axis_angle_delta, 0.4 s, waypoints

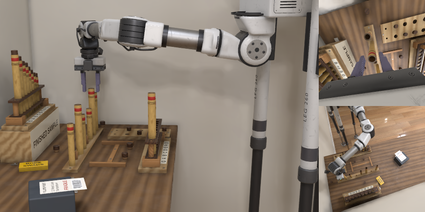R 678 -450 945, 0 -1 -100, -94 33 0, 40. Base. Camera 898 1299 1308, -26 -93 -24, -96 27 -1

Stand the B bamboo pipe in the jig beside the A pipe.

position: -0.1 0.0 -1.2
base: 0.0 0.0 0.0
